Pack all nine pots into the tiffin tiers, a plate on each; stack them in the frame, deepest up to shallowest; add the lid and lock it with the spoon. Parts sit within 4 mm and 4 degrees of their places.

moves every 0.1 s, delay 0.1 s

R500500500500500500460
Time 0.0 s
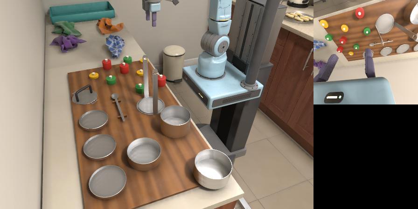C539 R495594500500600500534500406072e568528534

R502505501500500500460
R504513502500500500460
R506525504500500500467
R508539506
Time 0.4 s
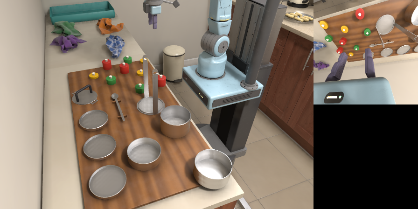C539 R496598500500600500534500406039e568528534

R510549508
R511552508
R511551507
R510552507
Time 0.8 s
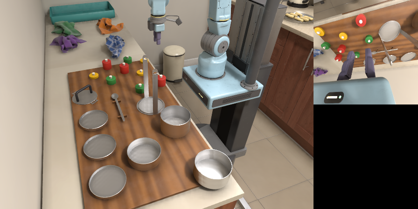C539 R500619504500600500534500406027e566528533

R508552506
R507553505
R505551503
R503547502
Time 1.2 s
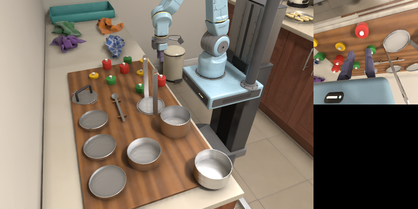C539 R504642506500600500534500406027e556530527

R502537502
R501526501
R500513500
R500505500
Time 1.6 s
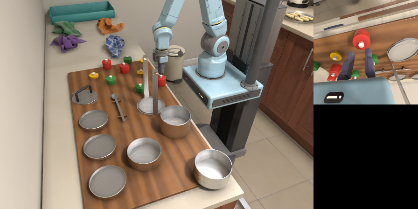C539 R504657507500600500534500406027e543534520

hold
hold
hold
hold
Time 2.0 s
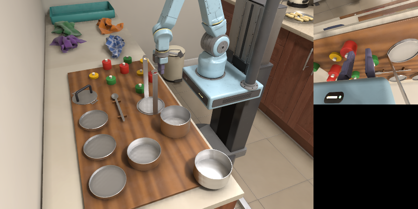C539 R504657507500600500534500406027e542535520

R496498504
R491496508
R485498514
R481502518
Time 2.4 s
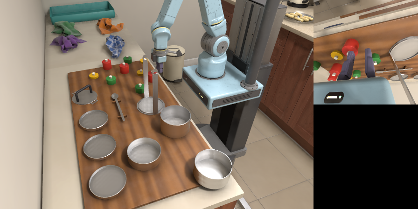C539 R502656509499600500534500406027e541534521

R483503516
R489502511
R495501505
R498501502
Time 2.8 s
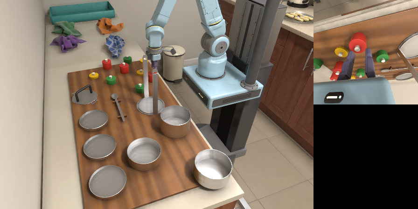C539 R495657515500600500534500406027e537536523

hold
hold
R498498502
R497497503
R496499504
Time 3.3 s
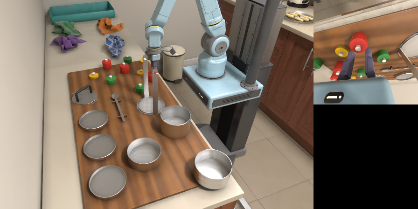C539 R495657515500600500534500406027e536536523

R495502505
hold
R499501501
R500500500
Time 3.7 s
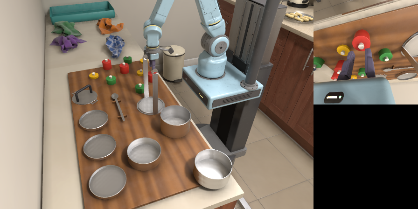C539 R493657517500600500534500406027e535536524

hold
R500501500
R500505501
R499509501
R499512501
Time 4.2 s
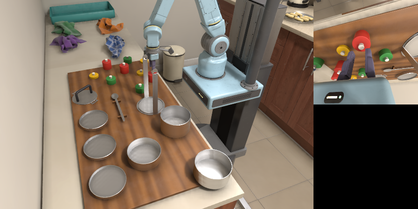C539 R493658517500600500534500406027e534537524

R500514502
R500511502
R499508501
hold
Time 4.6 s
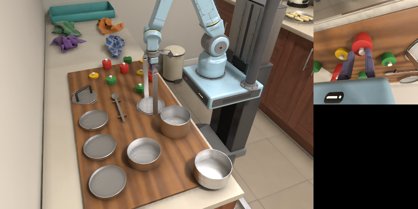C539 R493664518500600500534500406027e529539523

R500501500
hold
R500500500500500500473
hold
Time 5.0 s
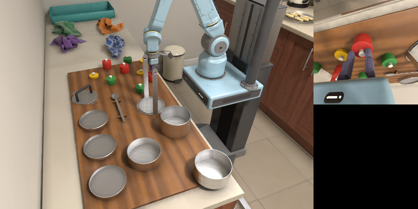C539 R493664518500600500534500406027e528540523

hold
hold
hold
hold
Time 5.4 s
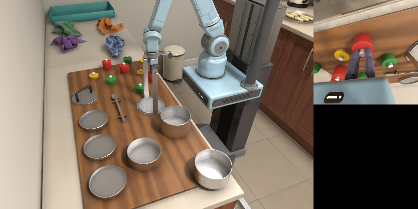C539 R493664518500600500534500406014e528540523

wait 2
R501492499
R502485495
R506479483
R510478469
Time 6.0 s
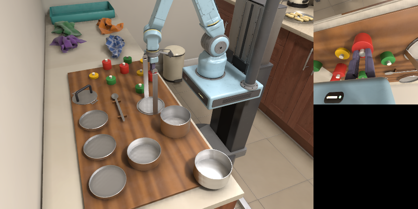C539 R493661517500600500534500406014e531538523

R514480458
R516484452
R516487450
R516489449
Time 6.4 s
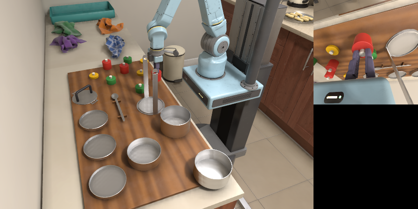C539 R499653501499600500534501406014e542535518

R516490449
R517490449
R517490449
R516490449
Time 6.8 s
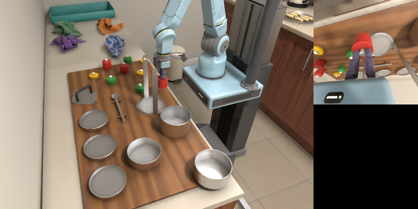C539 R506648479500600500534500406014e548534511

R516490449
R516490449
R515490449
R513490449
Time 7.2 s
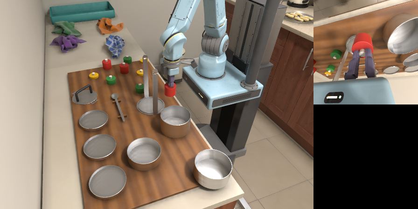C539 R514644456499600500534500406014e550536503

R513489448
R513490448
R510495452
R508500458
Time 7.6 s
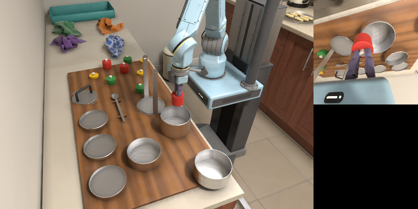C539 R520639434500600500534500406014e551540493

R505506471
R503509485
R501506495
hold
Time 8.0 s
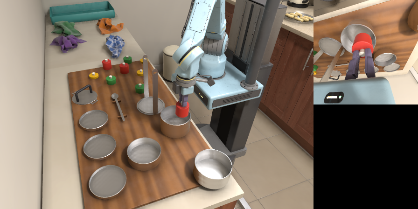C539 R523641421500600500534500406014e551545484

hold
hold
R499506500
R500514500
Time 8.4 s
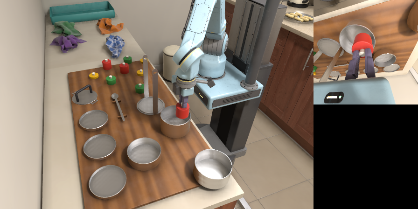C539 R523642421500600500534500406014e550546483

R500521500
R500524500
R500525500
R500525500
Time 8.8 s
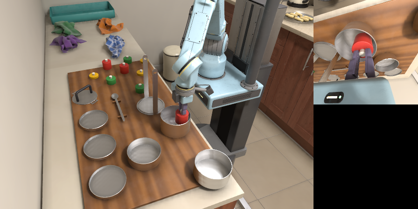C539 R523652420500600500534500406014e549548480

R500523500
R500519499
R501513498
R502508499
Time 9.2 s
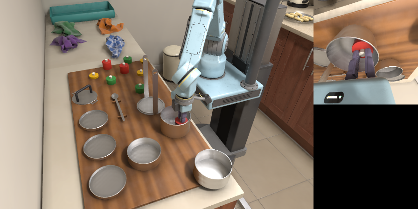C539 R523661420500600500534500406014e547553475

R501503499
hold
R500500500
hold
R500500500500500500510
R500500500500500500506
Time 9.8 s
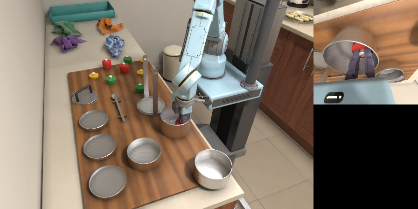C539 R523662420500600500534500406014e547554474

hold
hold
hold
hold
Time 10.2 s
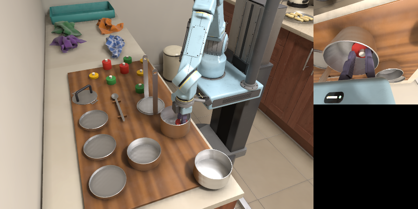C539 R523662420500600500534500406024e547554474

hold
hold
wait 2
R500492499
R501483499
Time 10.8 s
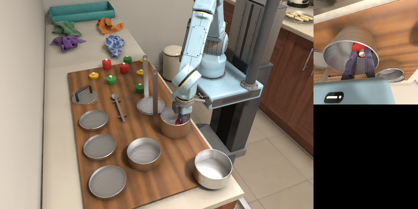C539 R523662420500600500534500406020e547554474

R501480501
R500484506500500500506
R498489519
R498494535
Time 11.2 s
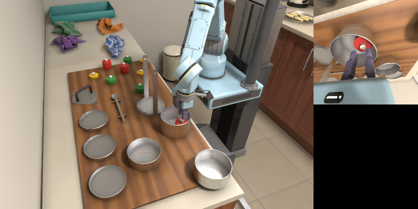C539 R524655421499600500534500406022e548550478

R497498547
R495500553
R493501555
R491502555
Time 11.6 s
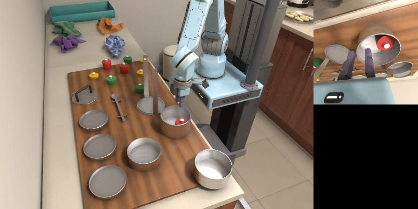C539 R522654439499600499534500406026e548543489

R488502554
R486501553
R485501553
R483502553
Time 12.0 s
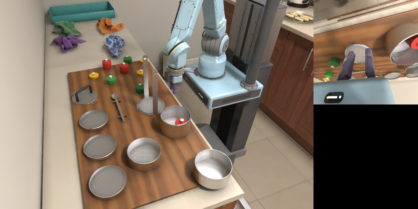C539 R516654463500600499534499406026e547538502

R479502551
R475502550
R472502548
R470502545
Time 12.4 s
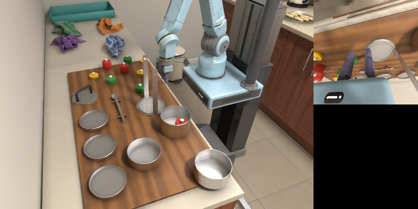C539 R507655485500600499534499406026e543536512

R467501544
R464501542
R462502540
R460502538
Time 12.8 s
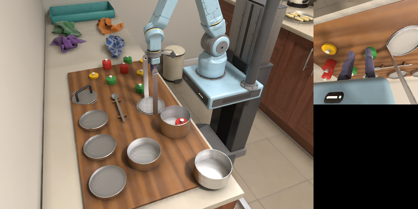C539 R493656504500600500534500406026e535537520

R460502537
R458502538
R458501537
R459501537
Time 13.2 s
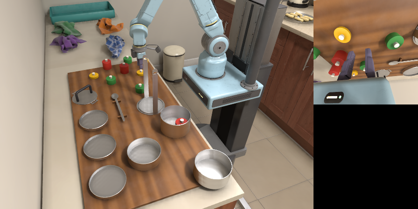C539 R475657521500600500534500406026e525541527

R461502535
R465502531
R474501523
R484500515
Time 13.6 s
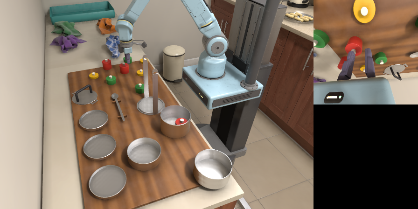C539 R458657536500600500534500406026e514547534

R492500507
hold
hold
hold
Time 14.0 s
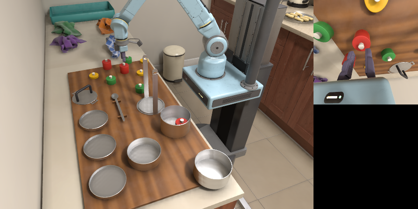C539 R453657540500600500534500406026e512549536

R500505500
R500510501
R499513502
R499513502
